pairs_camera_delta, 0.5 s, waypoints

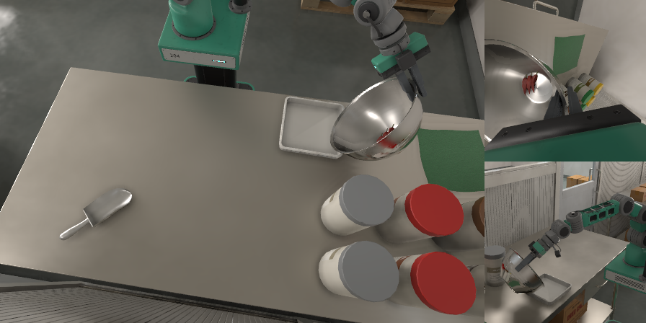R 457 -176 722, 61 68 40, 79 -48 -39, 14. Camera 836, 1 -38 -92

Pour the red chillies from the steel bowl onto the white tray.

position x=-26 y=-17 z=-5 rotation rx=-5.2 ry=+7.1 rz=-3.1 grip=-14
